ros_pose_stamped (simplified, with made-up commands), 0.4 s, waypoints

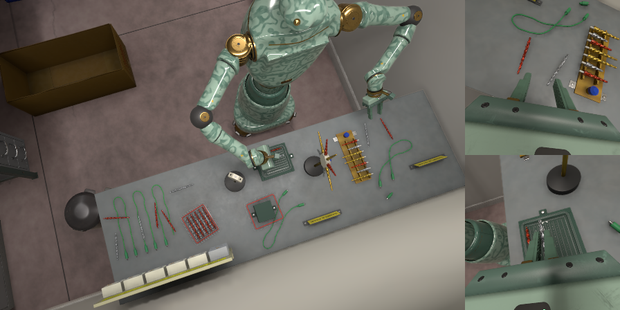R 499 -178 79, 4 67 -74, 100 -6 0, 8. L 455 375 87, 66 12 -74, 17 -99 0, 46. Base. Camera 674 -477 1463, -18 7 -98, 32 95 1
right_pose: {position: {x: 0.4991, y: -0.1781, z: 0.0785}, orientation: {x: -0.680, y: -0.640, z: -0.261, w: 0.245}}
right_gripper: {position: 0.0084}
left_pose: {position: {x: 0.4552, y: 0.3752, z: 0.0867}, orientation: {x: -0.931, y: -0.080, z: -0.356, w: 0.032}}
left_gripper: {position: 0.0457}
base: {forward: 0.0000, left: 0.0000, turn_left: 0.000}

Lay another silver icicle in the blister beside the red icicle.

right_pose: {position: {x: 0.5105, y: -0.1693, z: 0.0775}, orientation: {x: -0.665, y: -0.656, z: -0.255, w: 0.250}}
right_gripper: {position: 0.0056}
left_pose: {position: {x: 0.4854, y: 0.3615, z: 0.0845}, orientation: {x: -0.932, y: 0.055, z: -0.358, w: -0.019}}
